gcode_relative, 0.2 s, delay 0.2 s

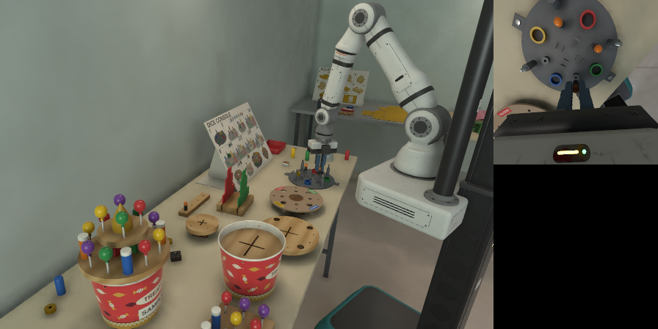R 431 18 74, 0 0 -100, -50 -87 0, 11. Base. Camera -346 1158 642, 67 -63 -39, -67 -74 4

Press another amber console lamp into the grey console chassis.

G91 G1 X0.5 Y-0.1 Z0.0 A0.0 B0.0 C0.0 S0.0
